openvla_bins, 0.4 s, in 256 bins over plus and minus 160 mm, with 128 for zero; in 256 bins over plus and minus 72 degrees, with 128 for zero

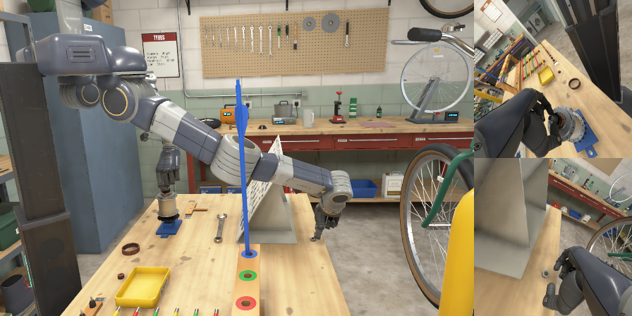R 247 237 1033, -15 94 31, 28 -26 93, 15, tips 17 26 106, 17 68 107, 6 43 74, -10 40 66, -22 39 59. L -240 109 1134, 5 96 27, 7 -27 96, 8, tips 16 -30 107, 18 -62 108, 6 -44 64, -10 -42 58, -22 -41 52. Base. Camera 1393, -3 -97 -26

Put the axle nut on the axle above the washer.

128 128 128 128 128 128 38 128 128 128 128 128 128 128 128 128 128 128 128 128 128 128 128 128 128 128 128 128 46 128 131 128 127 124 128 128 128 134 128 129 131 128 129 131 128 128 128
